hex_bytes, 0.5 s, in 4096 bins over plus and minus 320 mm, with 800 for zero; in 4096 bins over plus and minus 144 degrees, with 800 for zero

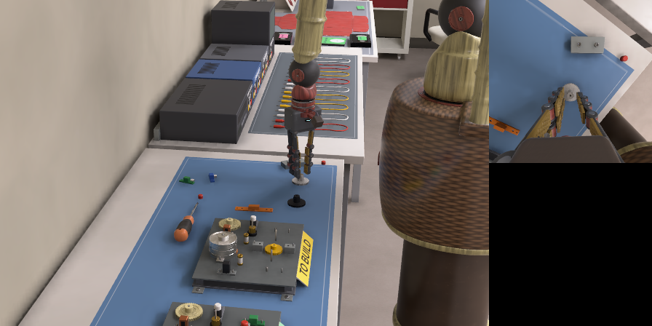R 158 803 1778, 0 100 0, 89 0 45, 27. Base. Camera 847, 0 41 91, 100 0 0

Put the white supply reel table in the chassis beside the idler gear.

8007FE845800800800CC1800800800
